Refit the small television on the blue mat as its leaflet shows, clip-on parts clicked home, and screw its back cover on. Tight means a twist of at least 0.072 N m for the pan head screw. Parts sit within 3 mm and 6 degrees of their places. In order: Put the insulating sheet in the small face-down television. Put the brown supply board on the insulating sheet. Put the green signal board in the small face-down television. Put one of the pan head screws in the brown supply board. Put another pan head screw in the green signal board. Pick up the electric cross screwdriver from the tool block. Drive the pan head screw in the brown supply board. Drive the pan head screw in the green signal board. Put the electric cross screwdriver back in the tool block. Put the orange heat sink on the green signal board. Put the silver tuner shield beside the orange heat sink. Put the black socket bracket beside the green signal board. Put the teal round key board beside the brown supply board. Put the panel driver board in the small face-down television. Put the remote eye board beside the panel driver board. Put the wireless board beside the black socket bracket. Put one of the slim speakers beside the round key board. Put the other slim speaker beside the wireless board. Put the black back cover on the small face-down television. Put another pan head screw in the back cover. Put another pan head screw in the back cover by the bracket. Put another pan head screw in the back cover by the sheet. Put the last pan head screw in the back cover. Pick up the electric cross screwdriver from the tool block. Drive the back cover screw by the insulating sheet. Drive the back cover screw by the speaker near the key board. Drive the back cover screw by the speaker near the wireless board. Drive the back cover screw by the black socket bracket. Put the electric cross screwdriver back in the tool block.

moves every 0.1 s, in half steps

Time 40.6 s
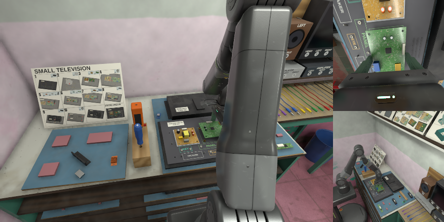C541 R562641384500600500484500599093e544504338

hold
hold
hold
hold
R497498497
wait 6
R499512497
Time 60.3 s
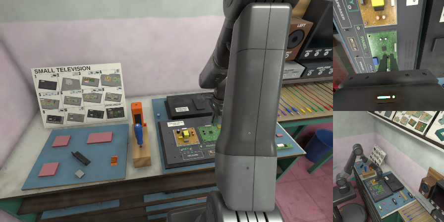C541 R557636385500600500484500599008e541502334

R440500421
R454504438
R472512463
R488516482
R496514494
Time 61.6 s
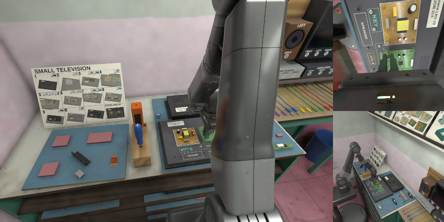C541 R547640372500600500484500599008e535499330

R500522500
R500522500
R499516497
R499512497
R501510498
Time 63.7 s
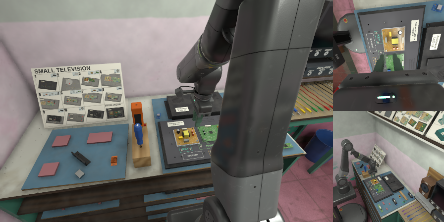C541 R532617373495600500483500599024e533490310

R429420505499500508500
R422426505499500508500
R413436505499500508500
R406448507499500508500
R401462509499500508500
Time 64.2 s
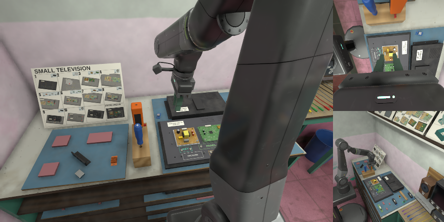C541 R510598374489599499483500599024e530487300

R397472509498500510500
R395482509498500510500
R395488509499500508500
R397492507500500506500
R408494508500500506500
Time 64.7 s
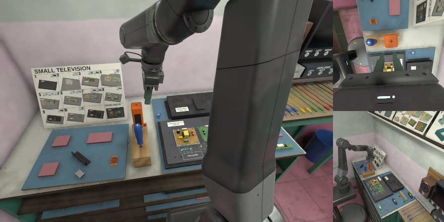C541 R482593376483598497483500599024e522489303

R433498505500500506500
R460504503
R483508499
R498508499499500502500
R503504499
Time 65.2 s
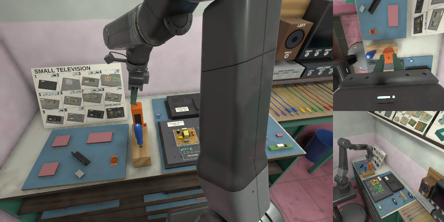C541 R471594376480598497483500599024e518491305

hold
hold
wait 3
R505498498
hold
hold
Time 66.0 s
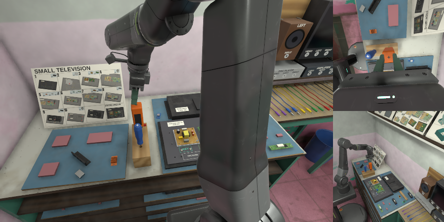C541 R472595376480598496483500599024e518491305

hold
R500500500500500500538
hold
hold
R503498497
hold
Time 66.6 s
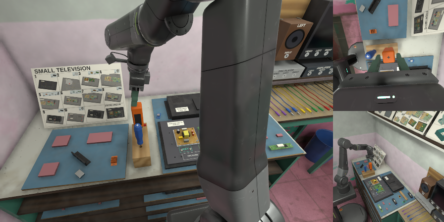C541 R472595376480598496483500599056e518491306

hold
hold
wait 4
R503516499
R504538500
R503556499
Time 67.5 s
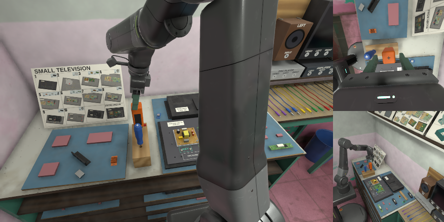C541 R472599376480598496483500599062e517491307

R501566498
R501568498
R503566499
R503550499
R503530499
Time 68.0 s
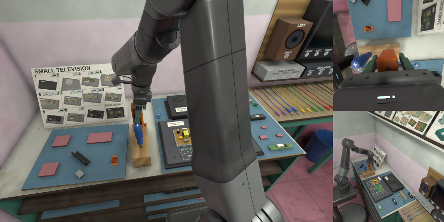C541 R472616377480598496483500599062e511496315

R502514496
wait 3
R503498499500500500460
R503498499500500500460
R503498499500500500460
R501498498
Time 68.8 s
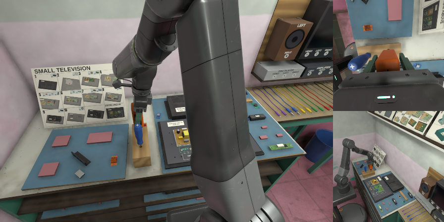C541 R472618376480598496483500599062e511496316

hold
R501498498502500501460
R501498498502500501490
R501498498500500500490
R502490501500500500490
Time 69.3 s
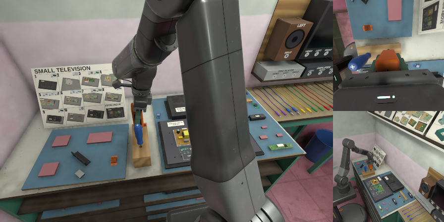C541 R472618376480598497483500599042e511496316

R503476499
R501454498
R501436498
R503426499
R503422499
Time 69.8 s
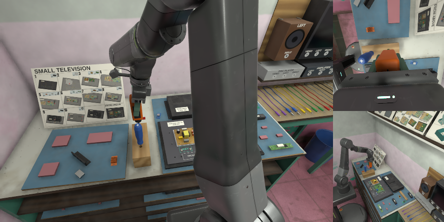C541 R472605376480598497483500599042e515493310

R519434497500512500500
R551460493500534500500
R577482491499552502500
R586492490499558502500
R588496491500560500500
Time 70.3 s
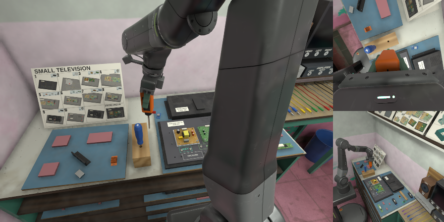C541 R486596375479598503517500599042e525488300

R588498491501560498500
R588498491501560498500
R588498491500560500500
R588498491500560500500
R590496492500560500500
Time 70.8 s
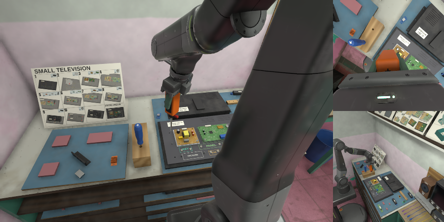C541 R510596374484598514567500574042e534485291

R590496492501560498500
R589498489499560497500
R586502490498560499500
R586506490500558500500
R568514493501546498500
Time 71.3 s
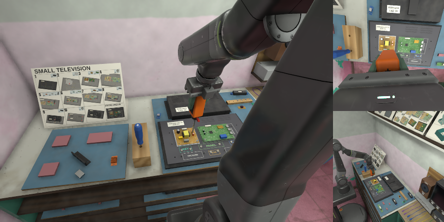C541 R534597372494598520596501527042e538484286

R535526495501524498500
R509530499
R501520498
R500508500
R500500500500500500500
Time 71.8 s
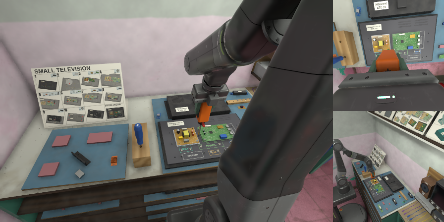C541 R538603372497598521599500517042e538485289

hold
R499498497
hold
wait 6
R498498499
hold
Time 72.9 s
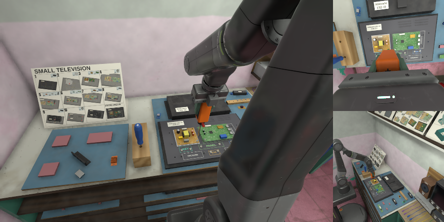C541 R538603372497598521599500516042e538485290

hold
hold
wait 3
R501510498
R500522496
R500522496
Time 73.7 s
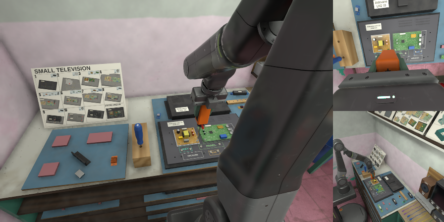C541 R538606371497598521599500516042e537485292

R501514498
R501510498
R500510500
R500510500
R500516500
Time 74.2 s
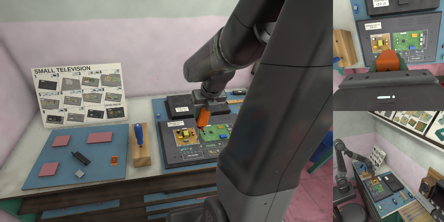C541 R538608371497598520599500517042e537486294

hold
R500518500
hold
hold
hold
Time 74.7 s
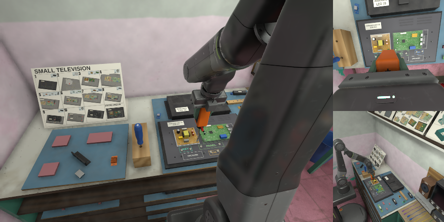C541 R538608371496598521599500517042e537486294

hold
hold
hold
R500518500
hold
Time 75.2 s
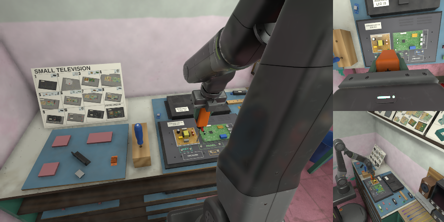C541 R538609371497598521599500517042e537486294

hold
hold
hold
hold
R500518500
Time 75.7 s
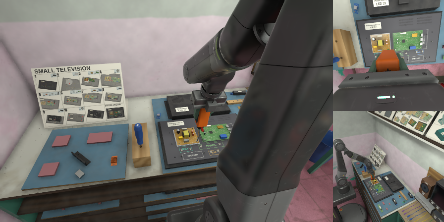C541 R538609371497598521599500517042e537486294

hold
hold
hold
hold
hold
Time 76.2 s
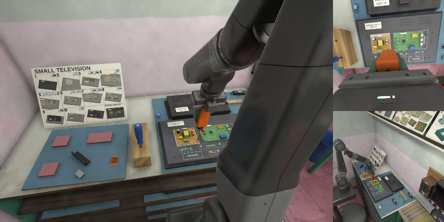C541 R538609371497598520598500518042e537486295

hold
hold
hold
hold
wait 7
R502508501499500502500
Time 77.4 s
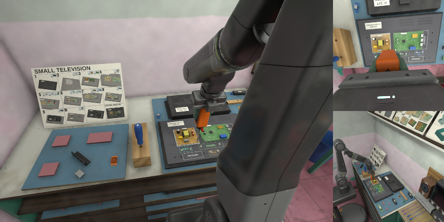C541 R538609371496598521598500518042e537486295

R500500500499496502500
R500492500500494500500
R498484499
R500472500502504501500
R501470498500510500500
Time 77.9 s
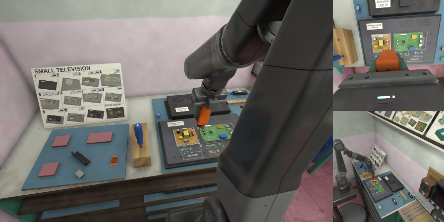C541 R538605371496598521598500519042e537485292

R501480498500508500500
hold
hold
R501498498
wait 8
R499508497
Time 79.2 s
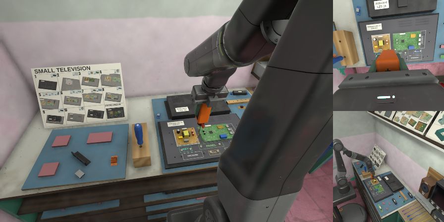C541 R538604371496598521599500517042e538485290

R499518497
R501518498
R500512500500502500500
R501510498
R501510498
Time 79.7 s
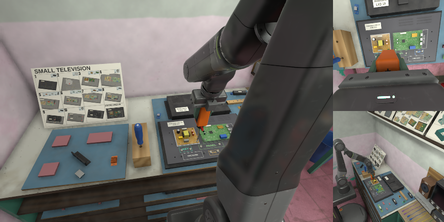C541 R538608371496598520599500516042e537486294

R501510498
R499510497
R498512499
hold
R500512500
hold
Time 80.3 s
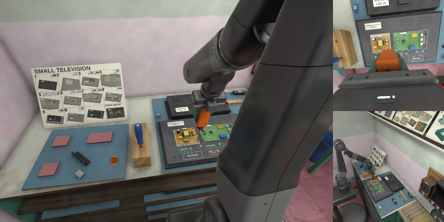C541 R538609371497598521599500517042e537486294

hold
R500514500
hold
hold
hold
hold
hold
R501516498
hold
hold
hold
R500516500
hold
R500518500
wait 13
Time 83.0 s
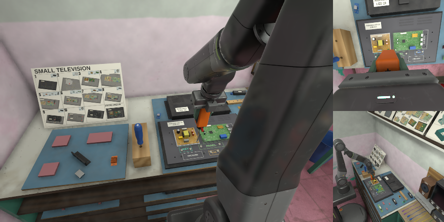C541 R538609371496598521599500517042e537486294

R500510500500498500500
R498500499500494500500
R500492500500494500500
R501484498
R501472498500504500500
